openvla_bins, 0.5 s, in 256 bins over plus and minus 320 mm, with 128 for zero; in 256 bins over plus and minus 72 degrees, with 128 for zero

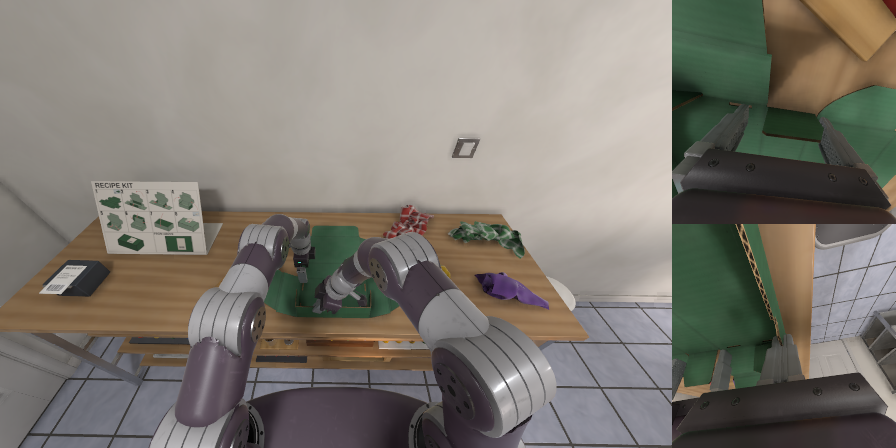R -58 270 783, -45 64 62, -2 69 -72, 3. L -120 171 941, 1 70 71, 1 -71 70, 94. Base. Camera 1655, 0 -72 -69

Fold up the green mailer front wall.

128 128 128 128 128 128 1 127 131 123 128 128 128 255 128 128 128
